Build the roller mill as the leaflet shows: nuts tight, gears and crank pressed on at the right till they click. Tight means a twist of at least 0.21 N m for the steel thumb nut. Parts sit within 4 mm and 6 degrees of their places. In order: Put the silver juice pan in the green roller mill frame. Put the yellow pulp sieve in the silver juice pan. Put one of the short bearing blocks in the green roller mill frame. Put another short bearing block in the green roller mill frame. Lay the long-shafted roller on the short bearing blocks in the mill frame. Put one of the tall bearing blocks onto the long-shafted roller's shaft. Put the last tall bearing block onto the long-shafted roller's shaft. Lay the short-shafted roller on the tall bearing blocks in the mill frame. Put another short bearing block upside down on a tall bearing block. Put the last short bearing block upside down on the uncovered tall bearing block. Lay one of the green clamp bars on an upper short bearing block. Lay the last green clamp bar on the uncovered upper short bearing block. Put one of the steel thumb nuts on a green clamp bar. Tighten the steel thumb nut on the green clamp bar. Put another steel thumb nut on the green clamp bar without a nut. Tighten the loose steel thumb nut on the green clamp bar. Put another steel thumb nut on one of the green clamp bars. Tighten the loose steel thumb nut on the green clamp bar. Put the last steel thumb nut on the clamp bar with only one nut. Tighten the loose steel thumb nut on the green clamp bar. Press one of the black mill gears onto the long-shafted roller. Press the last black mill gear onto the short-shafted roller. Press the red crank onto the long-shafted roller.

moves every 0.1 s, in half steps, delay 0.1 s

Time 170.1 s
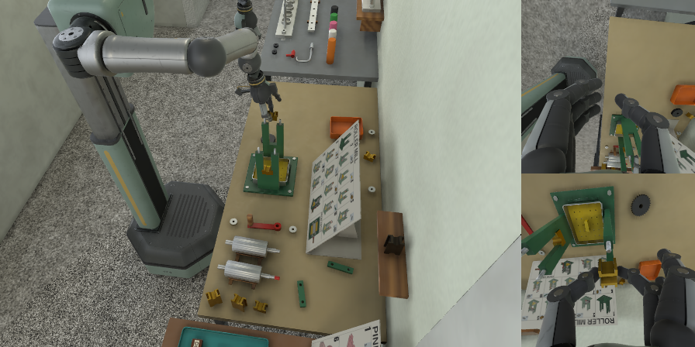C551 R493746520526597496516500599019t500481644i523577645m500518646r477581644e455643462 L472734615500600500599500486020t500520645i523482647m500482647r477482647e430640669

R501530504503498495500
R500534502503498495500e502516502
R500530498
R498516498
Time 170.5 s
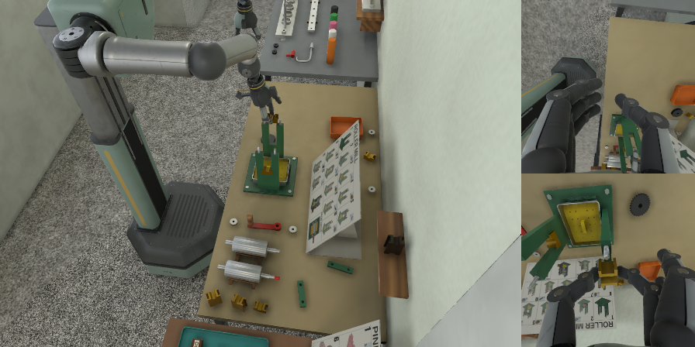C551 R494752521528596498515498599019t500481644i523577645m500518646r477581644e455646462 L472734615500600500599500486020t500520645i523482647m500482647r477482647e430639669

R496506499
hold
hold
hold
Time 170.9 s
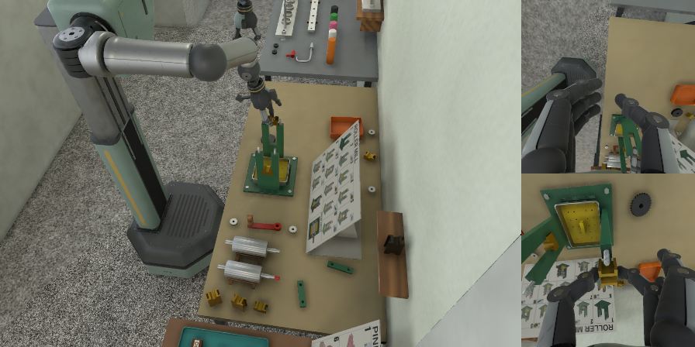C551 R494753521528596498515498599019t500481644i523577645m500518646r477581644e455647462 L472734615500600500599500486020t500520645i523482647m500482647r477482647e430639669

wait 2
R498502498
hold
R498504498
R498504498
R498506498
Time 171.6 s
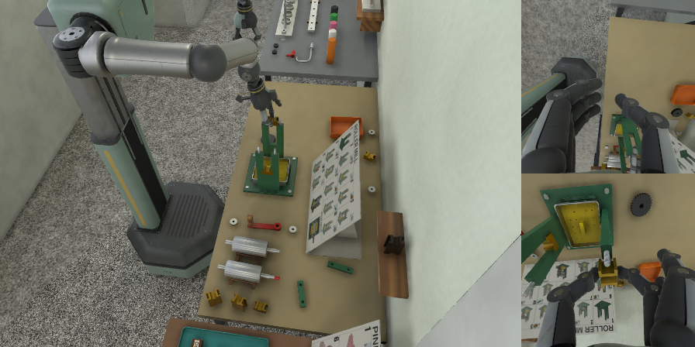C551 R494754521528596498515498599019t500481644i523577645m500518646r477581644e455647462 L472734615500600500599500486020t500520645i523482647m500482647r477482647e430639669

R498508498
R498512498
R498512498500500498500
hold
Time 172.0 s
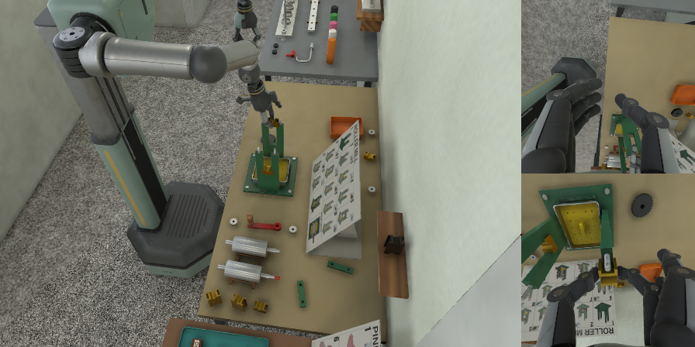C551 R494756520529596498515498599019t500481644i523577645m500518646r477581644e455649462 L472734615500600500599500486020t500520645i523482647m500482647r477482647e430639669

hold
hold
hold
hold
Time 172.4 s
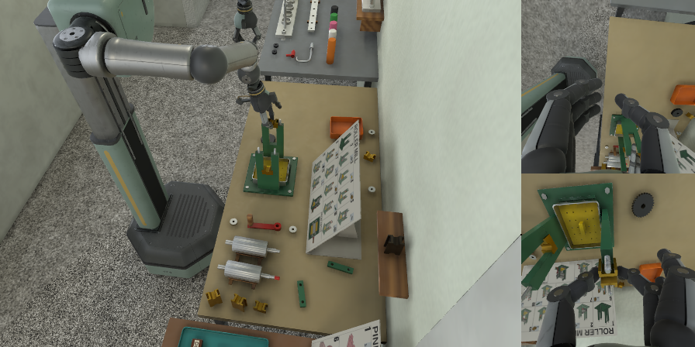C551 R494756521529596498515498599019t500481644i523577645m500518646r477581644e455649462 L472734615500600500599500486020t500520645i523482647m500482647r477482647e430639669

R498500500
R500500500
hold
hold
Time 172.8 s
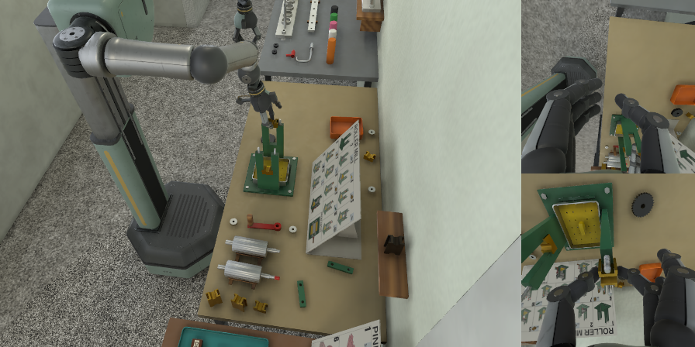C551 R494756521529596498515498599019t500481644i523577645m500518646r477581644e455649463 L472734615500600500599500486020t500520645i523482647m500482647r477482647e430639669

R498522500
R498542498500500498500
R496540499498500488500
R494526499497500478500
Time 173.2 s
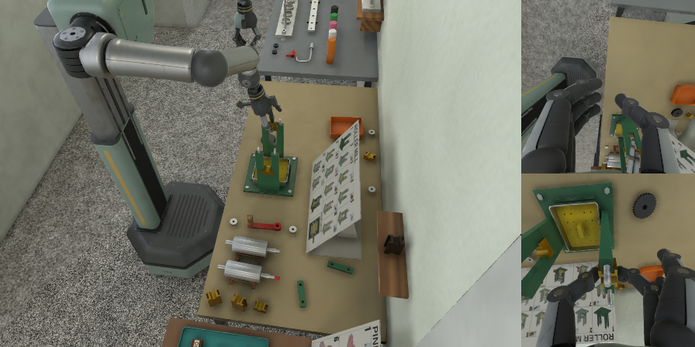C551 R494762521532595497515498599019t500481644i523577645m500518646r477581644e455653464 L472734615500600500599500486020t500520645i523482647m500482647r477482647e430639669

R494518499495500468500
R494516499495500464500e500518524
R494514499495500464500e501518530
R494516501495500464500
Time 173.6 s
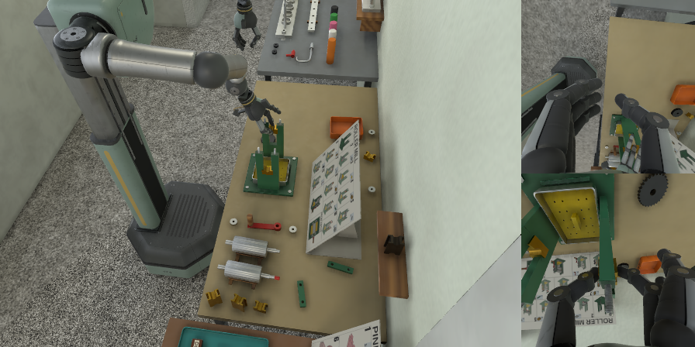C551 R494766521554584493515498599019t500481644i523577645m500518646r477581644e455657468 L471734615500600500599500486020t500520645i523482647m500482647r477482647e430640669

R494516501495500464500e494548525
R494514499495500464500e488562514
R494516499494500462500
R494518501493500465500
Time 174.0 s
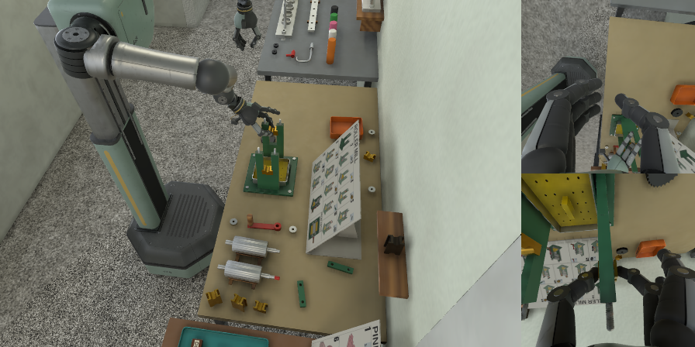C551 R493768521574566490515499599019t500481644i523577645m500518646r477581644e453669473 L472734615500600500599500486020t500520645i523482647m500482647r477482647e430640669

R496524501494500475500
R496530501498500484500
R496538501499500492500
R498542500
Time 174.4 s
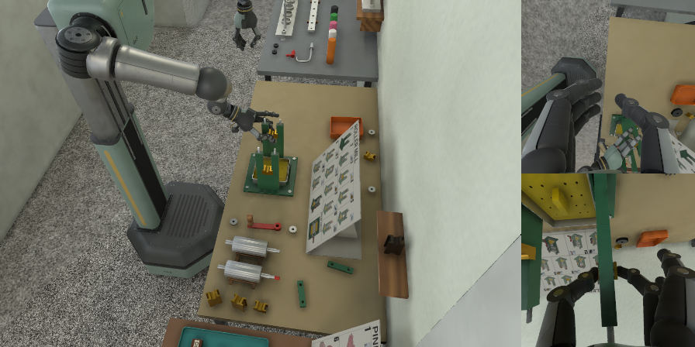C551 R493775521583555488515500599019t500481644i523577645m500517646r477581644e451677478 L472734615500600500599500486020t500520645i523482647m500482647r477482647e430640669

R498540500e496514511
R498534500e495514505
R498524498e495510505
R498516498e498506500
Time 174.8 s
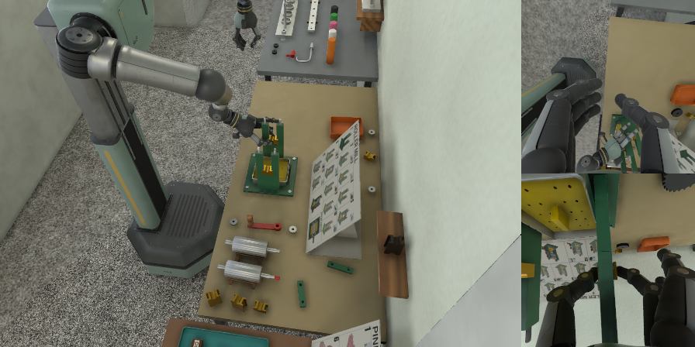C551 R493781521583555488515500599019t500480644i523577645m500517646r477581644e449680480 L472734615500600500599500486020t500520645i523482647m500482647r477482647e430639669

hold
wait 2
R498502500t500508497m500487495
Rt500499500m500499500
Rm500501500
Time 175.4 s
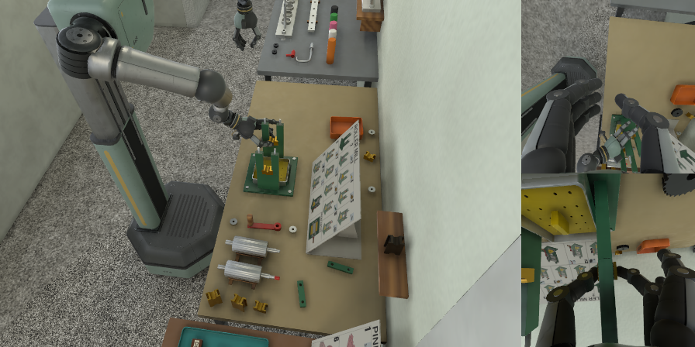C551 R493783521582555488515500599021t500479645i523577645m500518646r477581644e449681480 L472734615500600500599500486020t500520645i523482647m500482647r477482647e430640669

hold
Rt500500499m500501500
Rt500499500i500502499m500501500r500501499
Rt500496500i500503499m500505500r500503499
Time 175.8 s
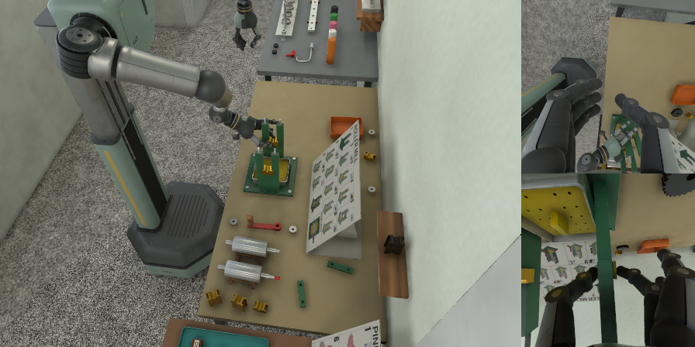C551 R493783521583555488515500599024t500477644i523578645m500519646r477581644e449681480 L472734615500600500599500486020t500520645i523482647m500482647r477482647e430640669

Rt500494500i500514493m500506500r500512493
Ri500517491r500513492
Rt500497500i500515490r500513491
Ri500510492r500510492
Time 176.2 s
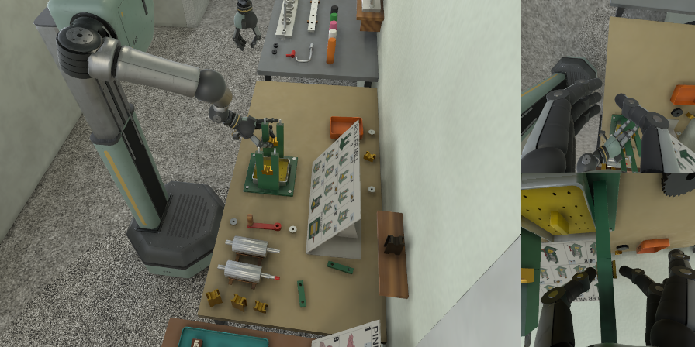C551 R493783521583555488515500599035t500472645i523594637m500525646r477595636e449681480 L472734615500600499599500486020t500520645i523482647m500482647r477482647e430640669

Ri500508493m500501500r500507494
hold
Ri500504497
Rr500504496
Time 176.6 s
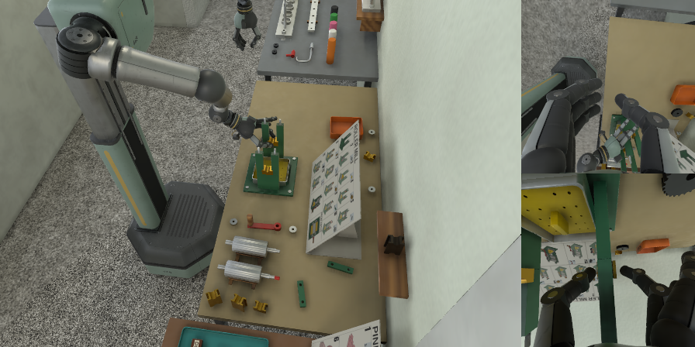C551 R493783521583555488515500599036t500472645i523602629m500526646r477599632e449681480 L472734615500600500599500486020t500520645i523482647m500482647r477482647e430640669

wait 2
R474494502
R448488506
R438484507
R441484509
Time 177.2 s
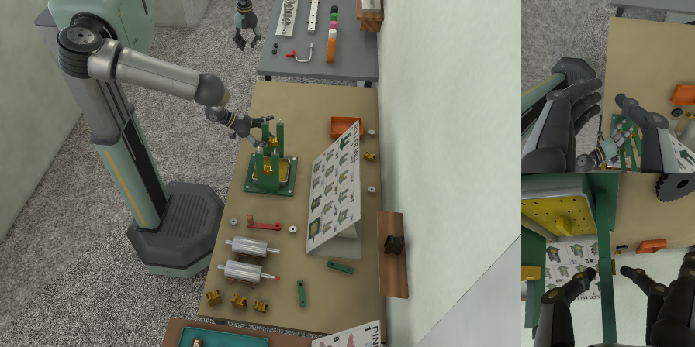C551 R486781522582555488514500599036t500472645i523602629m500526646r477598633e447686475 L472734615500600499599500486020t500520645i523482647m500482647r477482647e430640669

R447486508
R456490507
R466492505
R472494504
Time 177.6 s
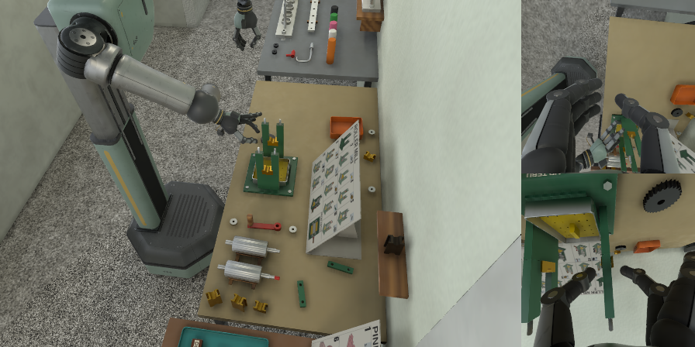C551 R476778524582555488515500599036t500472645i523602629m500526646r477598633e442694469 L472734615500600499599500486020t500520645i523482647m500482647r477482647e430640669

R478496503
R484496500
R490498500
hold
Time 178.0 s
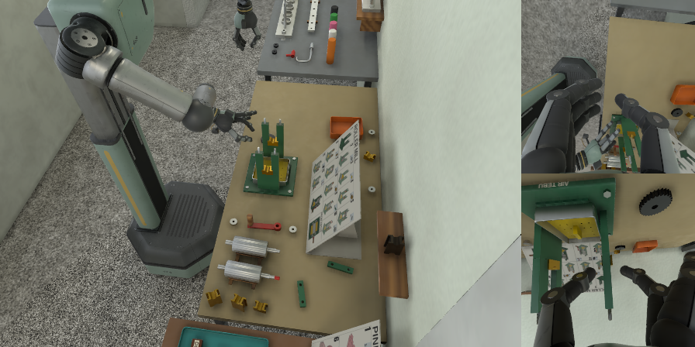C551 R472776524583555488515500599036t500472645i523602629m500526646r477598633e439698467 L472734615500600499599500486020t500520645i523482647m500482647r477482647e430640669

hold
hold
Rt500498501i500499501m500503501r500503498
Rt500486504i500492506m500514504r500496503
Rt500473505i500482513m500526504r500487509
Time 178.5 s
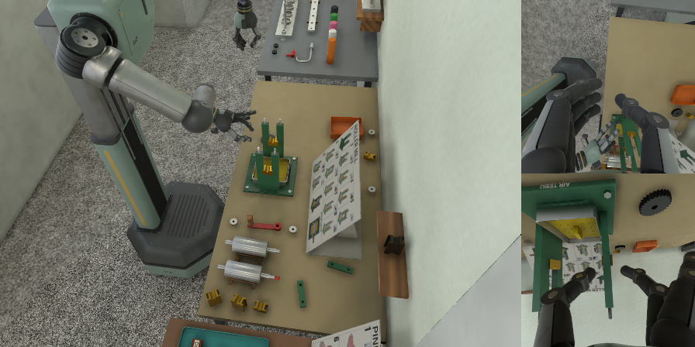C551 R472776524583555488515500599043t500469646i523600631m500530648r477599633e439698467 L472734615500600500599500486020t500520645i523482647m500482647r477482647e430640669

Rt500461501i500478514m500539500r500478513
Rt500464497i500479511m500535496r500481510
Rt500476496m500523496r500487506
Rt500486496
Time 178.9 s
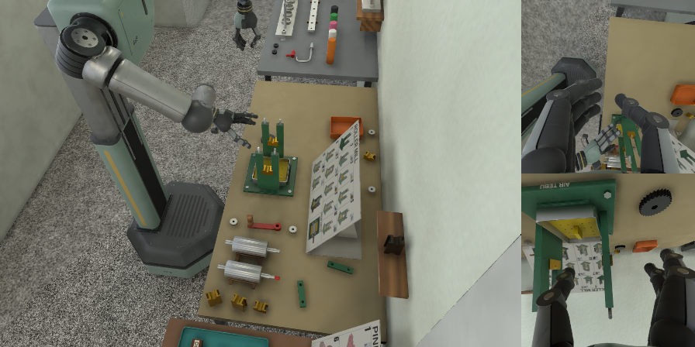C551 R472776524583555488515500599122t500431647i523576645m500570647r477577645e439698467 L472734615500600500599500486020t500520645i523482647m500482647r477482647e430640669

Rr500497501
hold
R493500491489492506500t500501499i500495500m500496500r500496500
R485494478470476517500t500506499i500492500m500493500r500493500
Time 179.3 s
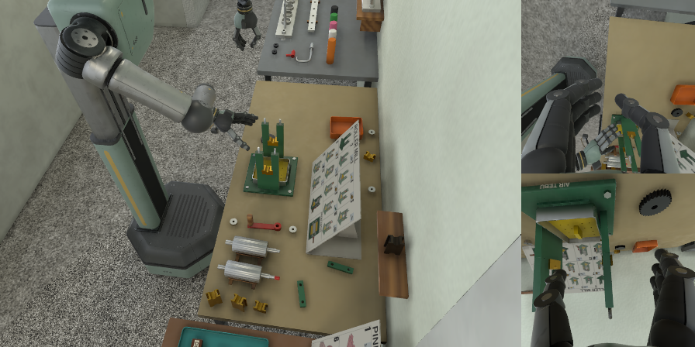C551 R472776524582556488512504599126t500426645i523573646m500573647r477573647e439698466 L472734615500600499599500486020t500520645i523482647m500482647r477482647e430640669

R477492465454460527500t500509500i500490500m500490500r500491500
R471490458442450533500t500510500i500490500m500490500r500490500e484498432
R469490454441444535500t500509500i500490500m500490500r500490500e474502421
R468490452443440535500t500508500i500489500m500490500r500489500e466506422
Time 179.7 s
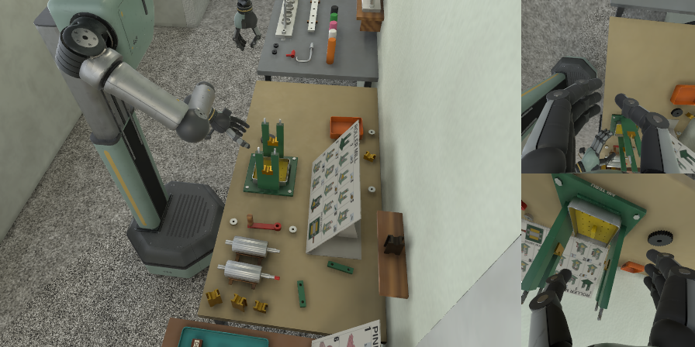C551 R466774516571570490472540587106t500437645i523560646m500560647r477561647e435698452 L472734615500600499599500486020t500520645i523482647m500482647r477482647e430640669

R471490456449438534500t500506500i500489500m500489500r500489500e463506431
R471490456451434534500t500506500i500489501m500489500r500489500e480490448
R473490456452430534500t500507499i500489500m500489500r500489500e517454463
R475492453456428533500t500508499i500495500m500491500r500490500e535424464
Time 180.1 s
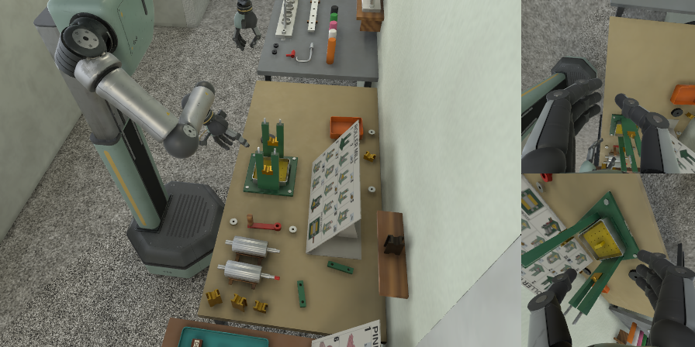C551 R459772506555583493426552543085t500444646i523547647m500547647r477548647e432694440 L472734615500600500599500486020t500520645i523482647m500482647r477482647e430640669

R474494449460426532500t500508500i500496500m500496500r500495500e523420454
R476494447463424534500t500509500i500496500m500497500r500496500
R478494447469422533500t500503500i500499500m500500499r500499500
R482496446473420532500t500503500i500497500m500496500r500496500
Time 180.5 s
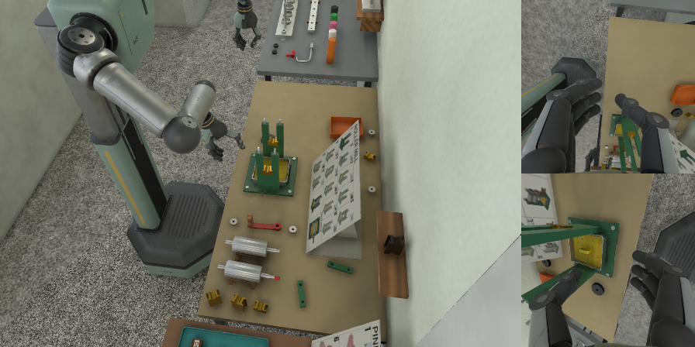C551 R454770495536593495408535481072t500452645i523542647m500542647r477542647e435679430 L472734615500600500599500486020t500520645i523482647m500482647r477482647e430640669

R486498446478418532500t500499500i500499500m500499500r500499500
R490498447482416531500t500503500i500498500m500499500
R492500445486414530500t500505500i500499500
R494502446490416530500
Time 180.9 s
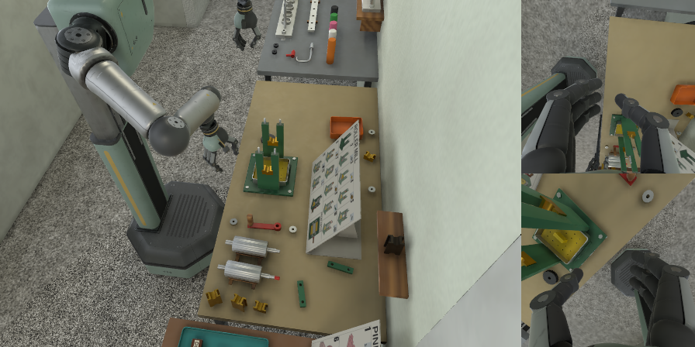C551 R451769484516599498434509426069t500454645i523541647m500541647r477540647e430669419 L472734615500600500599500486020t500520645i523482647m500482647r477482647e430640669

R497502442496424525500t500502500i500498500m500499500r500499500
R500504435499436520500t500508499i500495499m500495499r500496499
R504508420500456514500t500501500i500499500m500499500r500500499
R511512399i500501500m500501500r500501500e453476457
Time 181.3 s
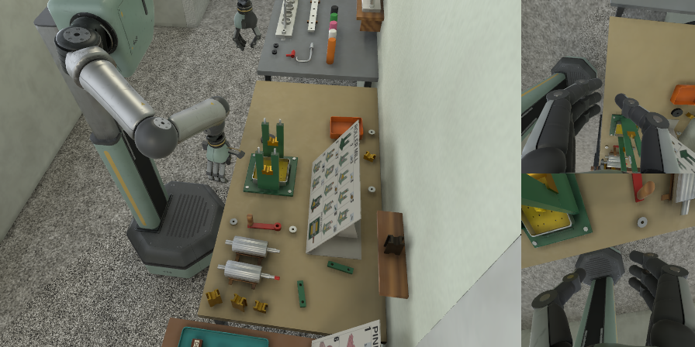C551 R451770469501600500474500403061t500459645i523538646m500538646r477538646e424663411 L472734615500600500599500486020t500520645i523482647m500482647r477482647e430640669

R517516386500494502500
R522516381t500499500i500502500m500502500
R523518383r500501500
R525518383
